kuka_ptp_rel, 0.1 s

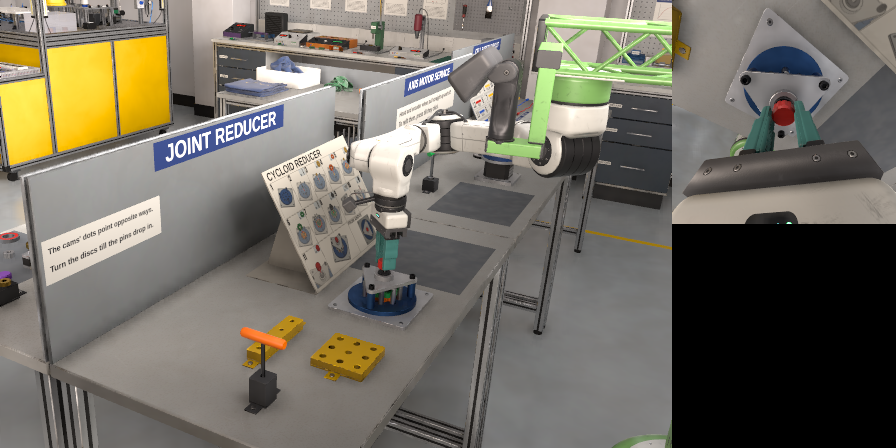R joints 48 82 -94 123 -99 92 40, 659 78 955, 0 0 -100, 58 -82 0, 31. Torso joints 431. Base. Camera 364 1418 1570, 27 -89 -36, -95 -31 4

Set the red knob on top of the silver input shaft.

PTP_REL {A1 -0.04, A2 -0.32, A3 -0.53, A4 -0.24, A5 -0.55, A6 -0.30, A7 -0.12}
GRIP(0.0)
